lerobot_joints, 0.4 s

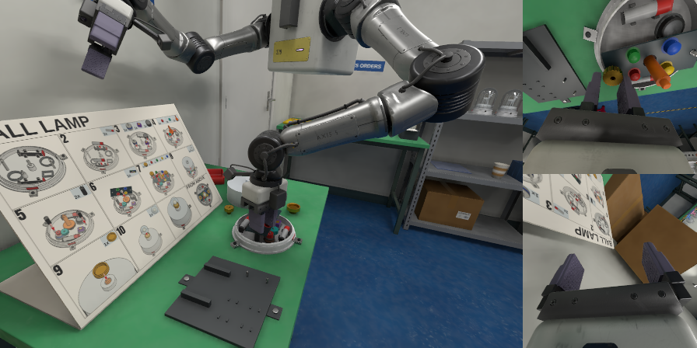R joints 67 -12 -49 55 49 -69 41, 660 186 402, 34 55 -76, -24 83 50, 94. L joints 29 60 -66 101 56 -67 147, 386 370 73, 0 0 -100, -97 -26 0, 29. Torso joints 560. Base. Camera 655 778 380, -50 -79 -36, -86 51 7
{"right_j1.pos": 67.1, "right_j2.pos": -11.6, "right_j3.pos": -48.8, "right_j4.pos": 55.3, "right_j5.pos": 48.5, "right_j6.pos": -69.1, "right_j7.pos": 41.5, "right_grip.pos": 100, "left_j1.pos": 29.3, "left_j2.pos": 60.2, "left_j3.pos": -65.9, "left_j4.pos": 101.1, "left_j5.pos": 55.7, "left_j6.pos": -66.6, "left_j7.pos": 146.9, "left_grip.pos": 31, "t1.pos": 560.1, "forward.pos": 0.0, "left.pos": 0.0, "turn_left.pos": 0.0}

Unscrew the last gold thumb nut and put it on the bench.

{"right_j1.pos": 66.8, "right_j2.pos": -11.5, "right_j3.pos": -48.9, "right_j4.pos": 55.6, "right_j5.pos": 48.4, "right_j6.pos": -69.1, "right_j7.pos": 41.7, "right_grip.pos": 100, "left_j1.pos": 29.7, "left_j2.pos": 58.0, "left_j3.pos": -67.6, "left_j4.pos": 103.0, "left_j5.pos": 52.8, "left_j6.pos": -67.8, "left_j7.pos": 151.4, "left_grip.pos": 30, "t1.pos": 561.3, "forward.pos": 0.1, "left.pos": 0.2, "turn_left.pos": -0.1}
